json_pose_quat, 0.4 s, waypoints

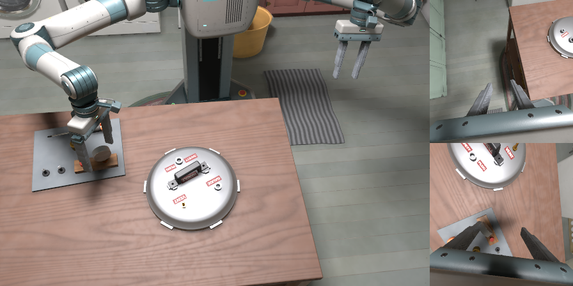R 590 -491 151, 21 -7 -97, 83 -51 22, 112. L 517 310 245, 34 -10 -93, -16 -99 5, 52. Base. Camera 1210 -301 1109, -52 14 -85, 22 97 3
{"right": {"position": [0.590, -0.491, 0.151], "rotation": [0.082, 0.864, 0.490, 0.078], "gripper": 0.112}, "left": {"position": [0.517, 0.310, 0.245], "rotation": [0.040, 0.981, -0.072, 0.177], "gripper": 0.052}, "base": [0.000, 0.000, 0.000]}

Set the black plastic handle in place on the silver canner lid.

{"right": {"position": [0.635, -0.316, 0.148], "rotation": [0.017, 0.956, 0.251, 0.149]}, "left": {"position": [0.517, 0.310, 0.244]}}
